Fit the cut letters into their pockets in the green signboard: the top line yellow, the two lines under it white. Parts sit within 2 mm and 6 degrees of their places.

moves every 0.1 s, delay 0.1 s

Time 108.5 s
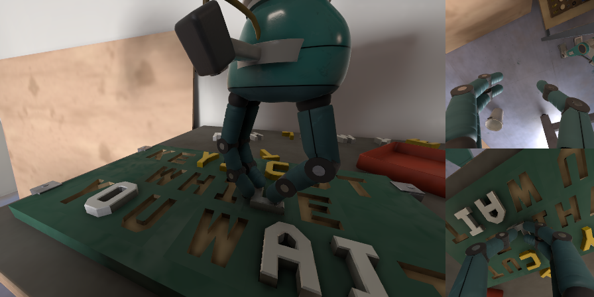C520 R509519280501600500429500570008t500488643i512513646m488512645e583457275 L361491312500600500571500430056t500537645i512465647m488464646e373421240

Rt500501501i500497500m500500501
Rt500498501i500498500m500502501
Rt500497501i500499500
R501500500t500497501i500499500m500503501
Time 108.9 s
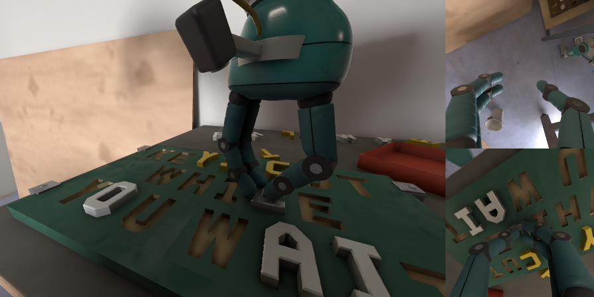C520 R508525282501600500428500570004t500490644i512512646m488511645e583462278 L361497314500600500571500430056t500537645i512465647m488464646e372427241

R501494500500501500500t500494501i500503500m500505501
R501487501500502500500t500488501i500510500m500511501
R501483505500507500500t500485501i500514500m500513501e501486498
R502484509500514500500t500488501m500511501
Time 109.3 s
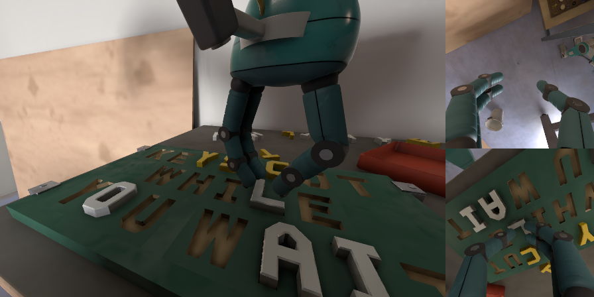C520 R509521282500600500430500572019t500482645i512517646m488518646e584461277 L361497314500600500571500430056t500537645i512465647m488464646e372427241

R504489516500524500500
R506495522499533500500m500503500
R507498526500538500500
R507500526500540500500
